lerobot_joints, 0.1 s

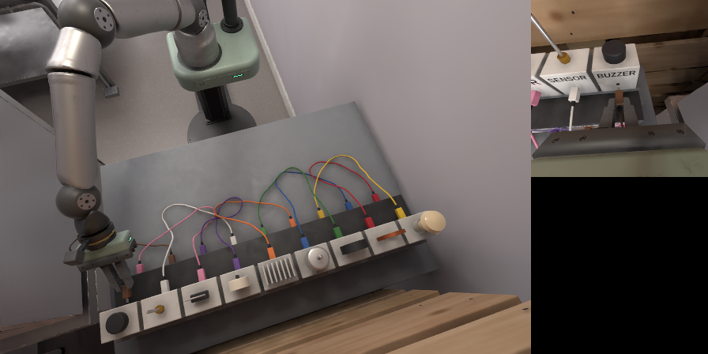R joints 41 52 24 68 15 21 -45, 777 -311 127, 74 0 -67, 0 -100 0, 13. Torso joints 470. Camera 873 6 804, -35 10 -93, 29 96 0
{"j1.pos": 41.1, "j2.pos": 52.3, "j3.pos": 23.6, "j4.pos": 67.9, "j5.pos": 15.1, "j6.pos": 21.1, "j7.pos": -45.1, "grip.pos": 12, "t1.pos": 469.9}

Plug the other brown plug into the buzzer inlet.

{"j1.pos": 40.3, "j2.pos": 52.8, "j3.pos": 23.0, "j4.pos": 66.4, "j5.pos": 15.0, "j6.pos": 21.8, "j7.pos": -44.5, "grip.pos": 0, "t1.pos": 469.9}
